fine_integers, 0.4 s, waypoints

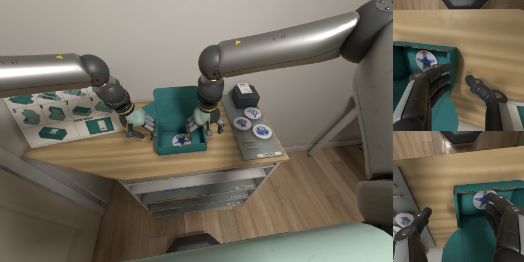R 525 -100 121, 10 1 -100, 2 100 2, 107, tips 0 -63 145, 23 62 147, 0 62 147, -23 62 147. L 560 137 103, 3 -22 -98, 2 98 -22, 26, tips 0 23 145, 23 -21 147, 0 -21 147, -23 -21 147. Base. Head -8 50. Camera 131 -10 609, 63 -9 -77, -14 -99 0
52545,-10030,12122,350,30452,214,10707,0,-6314,14513,2303,6168,14690,0,6163,14683,-2303,6175,14663,56028,13691,10311,312,30873,-3389,2609,0,2256,14489,2303,-2102,14661,0,-2123,14653,-2303,-2058,14669,0,0,0,-1412,8715

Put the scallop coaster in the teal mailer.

57360,-24728,10902,349,30810,121,10820,0,-6322,14511,2303,6168,14749,0,6234,14669,-2303,6229,14696,56067,13645,10276,309,30876,-3395,2643,0,2237,14529,2303,-2093,14709,0,-2091,14707,-2303,-2084,14677,3,1,0,-1397,8713
